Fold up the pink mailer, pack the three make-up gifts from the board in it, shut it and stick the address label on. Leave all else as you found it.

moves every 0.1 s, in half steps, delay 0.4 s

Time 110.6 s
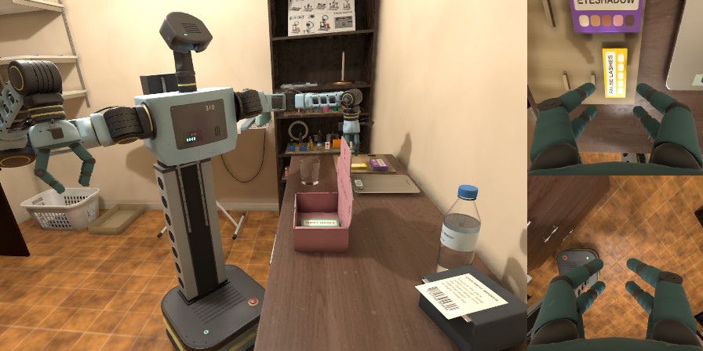C521 R394554401509599489423500436030t518477631i519523631m481523631r481477631e334541440 L590599559503600501485502401053t519536631i519466631m481466631r481534631e526545604

hold
hold
L498500501t500495500i500505500m500505500r500495500
hold
hold
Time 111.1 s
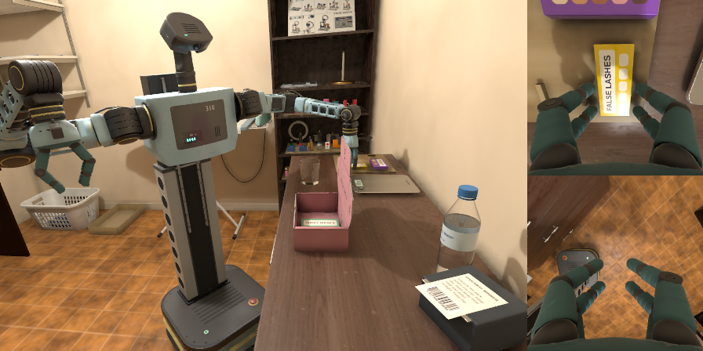C521 R394554401509599489423500436030t518477631i519523631m481523631r481477631e334541440 L589611560502600500485500401052t519534631i519466631m481466631r481535631e526546604

Lt500496500i500505500m500505500r500495500
Lt500496500i500505500m500505500r500495500
Lt500500501i500500501r500499500
Lt500498500i500505499m500504499r500495499
Lt500494499i500511498m500510498r500490498
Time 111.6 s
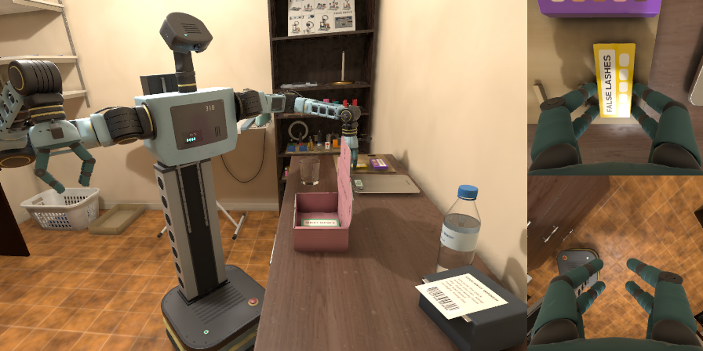C521 R394554401509599489423500436030t518477631i519523631m481523631r481477631e334541440 L589611560502600500485500401043t519529631i519470631m481471631r481530631e526546604

Lt500490497i500516495m500515496r500484496
Li500515496
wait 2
L496472499
L491444492
L472410471
L451394448499500498500e493504504
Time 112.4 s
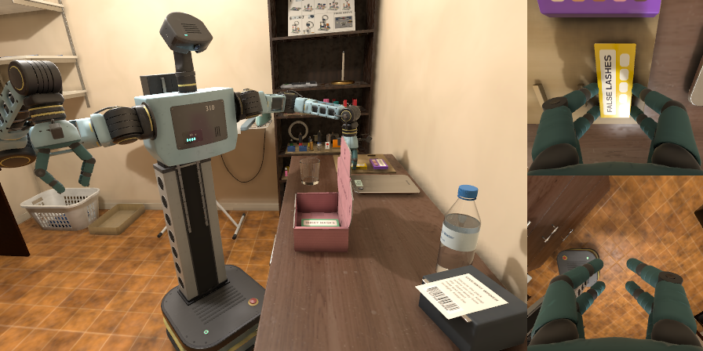C521 R394554401509599489423500436030t518477631i519523631m481523631r481477631e334541440 L589611560502600500485500401039t519528630i519472631m481473631r481528631e526546604

L427398424e498504501
L409418406499498498500e505502496
L397444393e517496489
L390460385e531490478
L390458385500500500500e541484471
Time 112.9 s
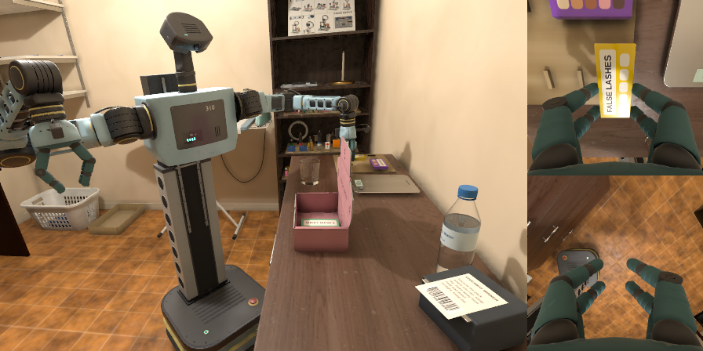C521 R394554401509599489423500436030t518477631i519523631m481523631r481477631e334541440 L583596553503600499485500401039t519528630i519472631m481473631r481528631e525546605

L390450385e554476459
L388458385498500501500
L386478384498500501500
L386514384498500501500
L389542387
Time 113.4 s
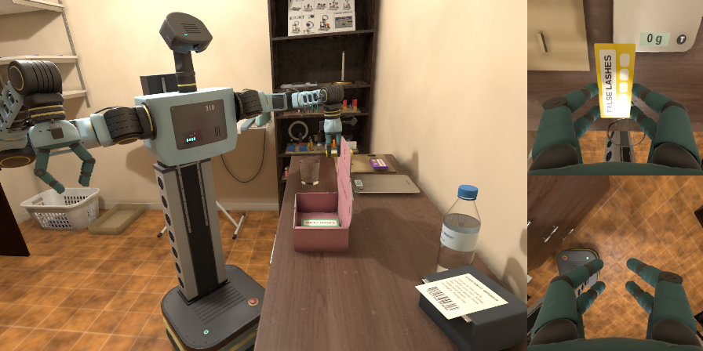C521 R394554401509599489423500436030t518477631i519523631m481523631r481477631e334541440 L562585530505600500486501401039t519528630i519472631m481473631r481528631e531544600

L390546385498500501500e571456383
L391536380
L400520369498498499500
L414508359498498499500
L432504349
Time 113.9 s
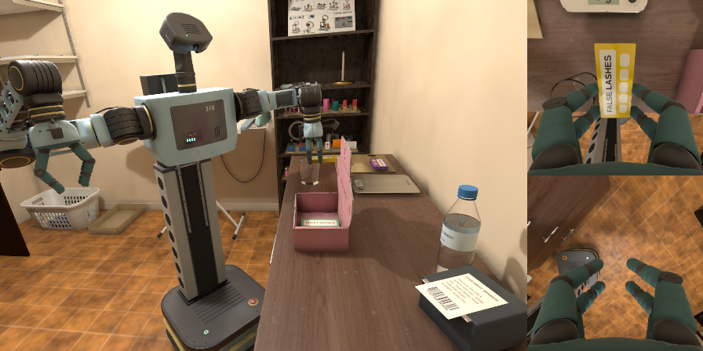C521 R394554401509599489423500436030t518477631i519523631m481523631r481477631e334541440 L540587507506600500486501401039t519528630i519472631m481473631r481528631e545536583

L446502341498500499500e503466313
L457500335
L463500334
L465498333
L467500343496500499500
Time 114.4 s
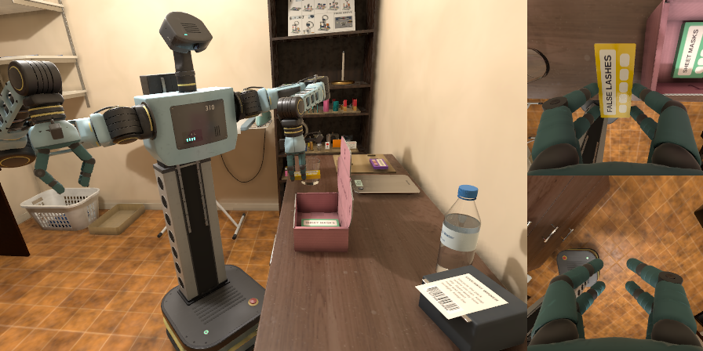C521 R394554401509599489423500436030t518477631i519523631m481523631r481477631e334541440 L524589479508600500487501401039t519528630i519472631m481473631r481528631e553527547

L476500386
L485500436
hold
hold
hold
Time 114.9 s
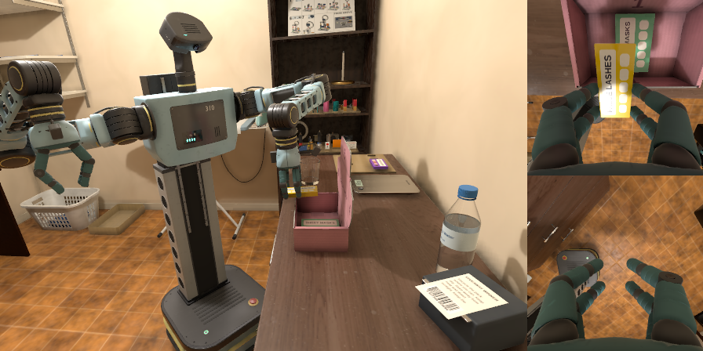C521 R394554401509599489423500436030t518477631i519523631m481523631r481477631e334541440 L517589447509600501487502401039t519528630i519472631m481473631r481528631e545526516

hold
L534500494
L563500487500498500500
L578512487
L570526491
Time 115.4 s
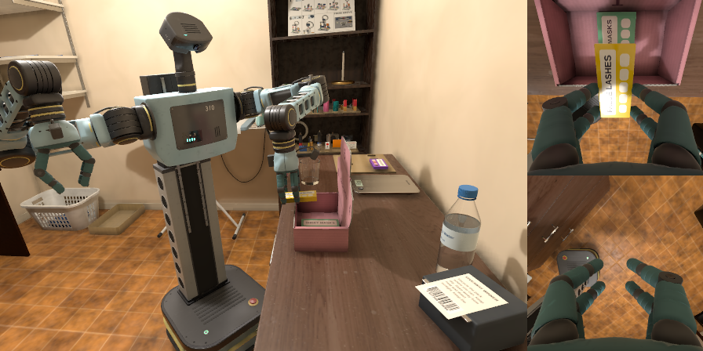C521 R394554401509599489423500436030t518477631i519523631m481523631r481477631e334541440 L517589444509600499487500401039t519528630i519472631m481473631r481528631e543526514

L547546496
L525560499
L511578501
L507588502
L505578503
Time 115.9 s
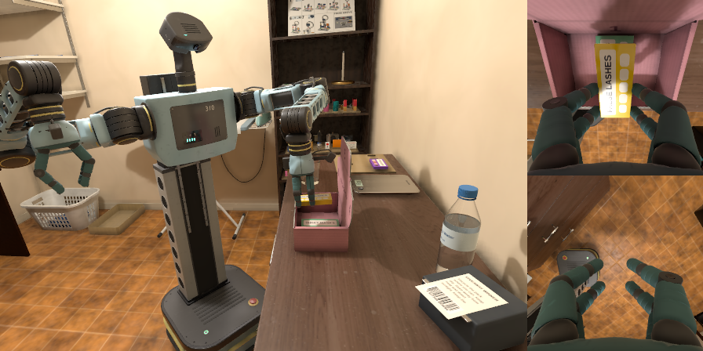C521 R394554401509599489423500436030t518477631i519523631m481523631r481477631e334541440 L529593441508600499488500401039t519528630i519472631m481473631r481528631e545529515

L503558503
L501532504
Lt500494499i500511498m500510498r500489498
Lt500498499i500504499m500503499r500496499
Lt500501500i500499500m500499500r500501500
